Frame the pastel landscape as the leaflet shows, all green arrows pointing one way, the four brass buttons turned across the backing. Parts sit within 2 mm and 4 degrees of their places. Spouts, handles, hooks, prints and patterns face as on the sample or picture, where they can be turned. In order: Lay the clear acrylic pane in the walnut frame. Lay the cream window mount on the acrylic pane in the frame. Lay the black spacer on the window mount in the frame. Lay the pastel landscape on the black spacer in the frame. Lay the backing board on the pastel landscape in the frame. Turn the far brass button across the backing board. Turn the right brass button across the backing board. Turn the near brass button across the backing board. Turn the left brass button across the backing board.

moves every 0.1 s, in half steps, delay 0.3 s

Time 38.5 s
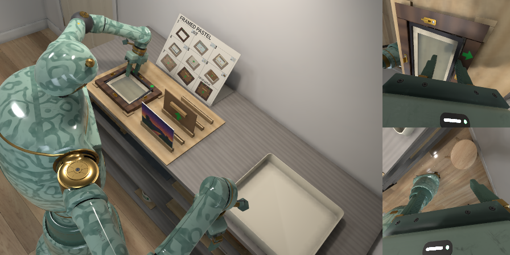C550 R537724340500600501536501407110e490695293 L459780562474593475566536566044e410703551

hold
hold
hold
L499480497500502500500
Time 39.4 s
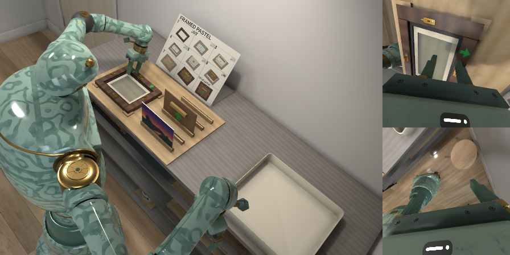C550 R537724340499600500536501407110e490695293 L460776563474594476568535564044e410702551

L515454431498580482500
L515454431496580482500
L518454430496580482500e496486500
L518454430496580482500
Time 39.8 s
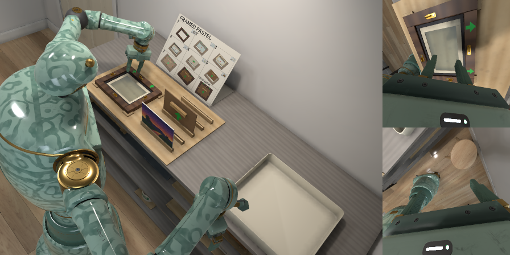C550 R537724340499600500536501407110e490695293 L462765552476596487592527527044e405699551

L518454428497580484500
L519454426497580484500
L525460422497580484500
L531466418497580486500
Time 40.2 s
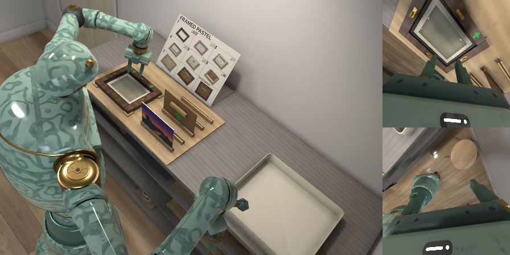C550 R537724340499600500536501407110e490695293 L466755537485599497595514471044e403696551

L539474412495578490500
L548482407496576494500
L553492404497574497500e595492486
L557498406499570497500e599494480
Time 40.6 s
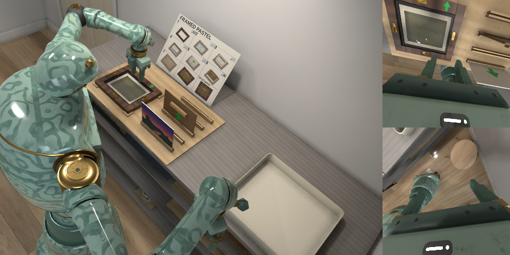C550 R537724340500600500536501407110e490695293 L471746521496600501563504423044e408695551

L558500408498566499500
L558500408498566499500
L558502408498566499500
L558502408498564499500
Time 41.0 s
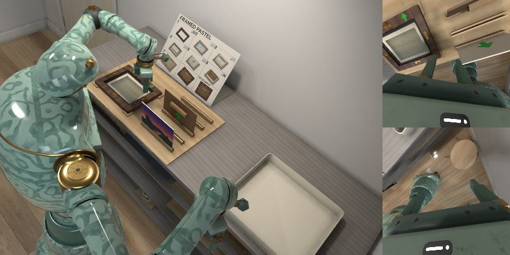C550 R537724340499600500536501407110e490695293 L482744502499600501514501401044e427693548

L557504410498562499500
L555502416499560497500
L546502430501550498500
L535502447501538498500
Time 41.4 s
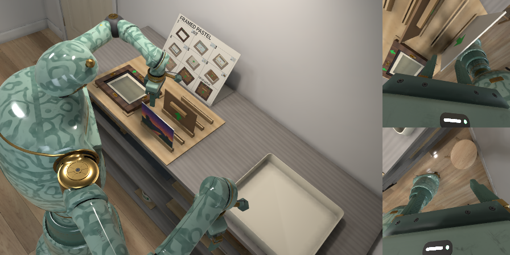C550 R537724340500600500536501407110e490695293 L494745482499600500467500406044e449695538

L523500466499526497500
L514500480498516499500
L505500491
hold
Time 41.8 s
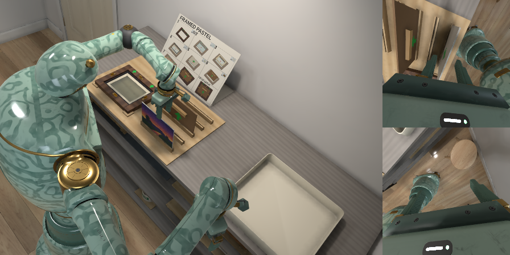C550 R537724340500600500536501407110e490695293 L504745467499600501434500425044e463698526

hold
hold
L500500500
hold
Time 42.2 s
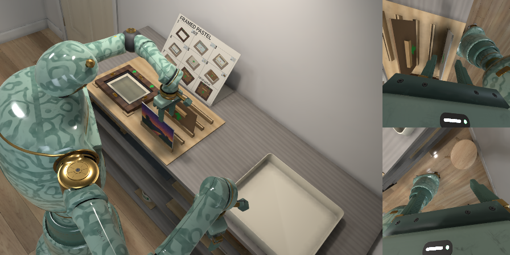C550 R537724340499600501536501407110e490695293 L506745464499600500429499430044e465698524

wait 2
L507506492
L517516483501502498500
L521530478
L518540481
L509538488
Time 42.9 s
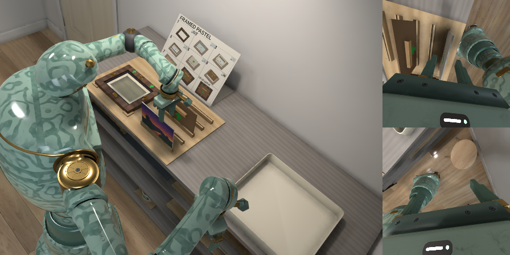C550 R537724340500600501536501407110e490695293 L506746464499600500429499429044e466699523

L501532496
L500520500
L499512502
hold
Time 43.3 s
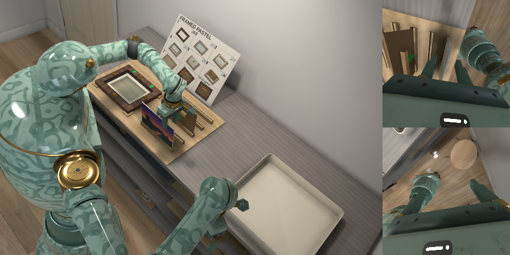C550 R537724340499600501536501407110e490695293 L510753460500600500429500430044e469704519

hold
L498500499
hold
hold
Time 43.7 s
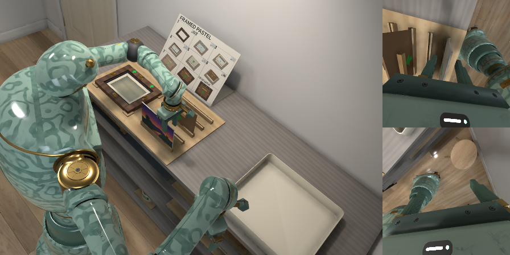C550 R537724340499600501536501407110e490695293 L510756460500600500429500430044e468707519

hold
L489500511
L480500520502500501500
L477500521
L484498513
L493500506500498500500
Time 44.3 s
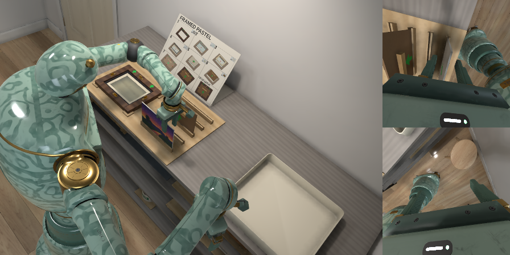C550 R537724340499600501536501407110e490695293 L509756461500600500429500430044e468707520

hold
hold
hold
L498498499500500500460
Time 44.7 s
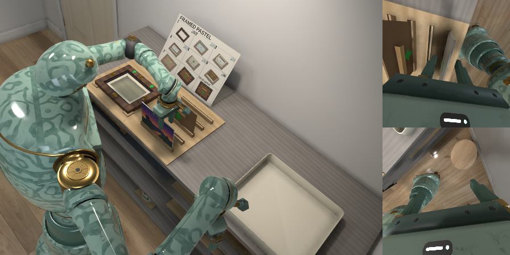C550 R537724340499600501536501407110e490695293 L506756464500600501429501430044e465707523

L498498499500500500460
L500498500500500500477
hold
L497488501
